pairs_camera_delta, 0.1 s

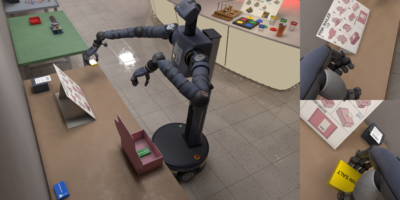R -460 -300 2036, -3 77 64, -79 38 -49, 51, tips 15 12 124, 21 78 125, 4 78 125, -13 78 122, -28 74 109. L -52 -100 1526, -2 77 64, 95 22 -23, 40, tips 15 -20 124, 21 -75 126, 4 -75 126, -12 -75 122, -27 -77 109. Base. Camera 2045, 3 -77 -64

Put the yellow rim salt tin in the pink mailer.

R: position x=+20 y=-26 z=-34 rotation rx=+0.1 ry=-0.2 rz=-0.8 grip=-15 thumb thumb_x=+1 thumb_y=+19 thumb_z=-2 index index_x=+0 index_y=-11 index_z=-2 middle middle_x=+0 middle_y=-6 middle_z=-1 ring ring_x=+0 ring_y=-1 ring_z=+0 little little_x=+0 little_y=+0 little_z=+0 | L: position x=+0 y=+0 z=+0 grip=+1 thumb thumb_x=+0 thumb_y=+0 thumb_z=+0 index index_x=+0 index_y=+0 index_z=+0 middle middle_x=+0 middle_y=+0 middle_z=+0 ring ring_x=+0 ring_y=-1 ring_z=+0 little little_x=+0 little_y=+0 little_z=+0 | base forward=+0 left=+0 turn_left=+0.0
